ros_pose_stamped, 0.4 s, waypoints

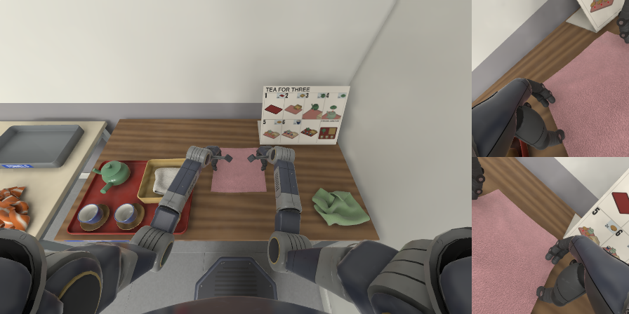R 578 -123 52, -1 6 -100, 99 12 0, 49, tips 15 15 125, 24 79 125, 7 79 126, -10 40 66, -21 39 59. L 579 92 51, 0 -6 -100, -99 12 0, 50, tips 15 -14 125, 24 -79 126, 7 -80 125, -10 -40 66, -21 -39 60. Base. Head 0 54. Camera 107 0 765, 58 0 -82, 0 -100 0
right_pose: {position: {x: 0.5782, y: -0.1229, z: 0.0516}, orientation: {x: -0.662, y: -0.749, z: -0.019, w: 0.023}}
right_gripper: {position: 0.0491}
right_thumb: {thumb_x: 0.0147, thumb_y: 0.0149, thumb_z: 0.1246}
right_index: {index_x: 0.0242, index_y: 0.0786, index_z: 0.1252}
right_middle: {middle_x: 0.0068, middle_y: 0.0792, middle_z: 0.1256}
right_ring: {ring_x: -0.0096, ring_y: 0.0401, ring_z: 0.0658}
right_little: {little_x: -0.0215, little_y: 0.0393, little_z: 0.0593}
left_pose: {position: {x: 0.5794, y: 0.0917, z: 0.0515}, orientation: {x: 0.664, y: -0.747, z: 0.021, w: 0.020}}
left_gripper: {position: 0.0500}
left_thumb: {thumb_x: 0.0154, thumb_y: -0.0142, thumb_z: 0.1246}
left_index: {index_x: 0.0238, index_y: -0.0789, index_z: 0.1258}
left_middle: {middle_x: 0.0066, middle_y: -0.0796, middle_z: 0.1254}
left_ring: {ring_x: -0.0098, ring_y: -0.0401, ring_z: 0.0662}
left_little: {little_x: -0.0213, little_y: -0.0392, little_z: 0.0596}
base: {forward: 0.0000, left: 0.0000, turn_left: 0.000}
head: {pan: -0.002, tilt: 0.951}

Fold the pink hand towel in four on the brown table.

right_pose: {position: {x: 0.5792, y: -0.1206, z: 0.0181}, orientation: {x: -0.662, y: -0.749, z: -0.019, w: 0.022}}
right_gripper: {position: 0.0488}
right_thumb: {thumb_x: 0.0147, thumb_y: 0.0147, thumb_z: 0.1246}
right_index: {index_x: 0.0242, index_y: 0.0784, index_z: 0.1253}
right_middle: {middle_x: 0.0068, middle_y: 0.0793, middle_z: 0.1256}
right_ring: {ring_x: -0.0096, ring_y: 0.0402, ring_z: 0.0657}
right_little: {little_x: -0.0213, little_y: 0.0395, little_z: 0.0590}
left_pose: {position: {x: 0.5815, y: 0.0898, z: 0.0176}, orientation: {x: 0.664, y: -0.747, z: 0.022, w: 0.020}}
left_gripper: {position: 0.0502}
left_thumb: {thumb_x: 0.0150, thumb_y: -0.0148, thumb_z: 0.1246}
left_index: {index_x: 0.0238, index_y: -0.0790, index_z: 0.1258}
left_middle: {middle_x: 0.0065, middle_y: -0.0793, middle_z: 0.1253}
left_ring: {ring_x: -0.0099, ring_y: -0.0401, ring_z: 0.0664}
left_little: {little_x: -0.0207, little_y: -0.0388, little_z: 0.0588}
base: {forward: -0.0001, left: 0.0000, turn_left: 0.000}
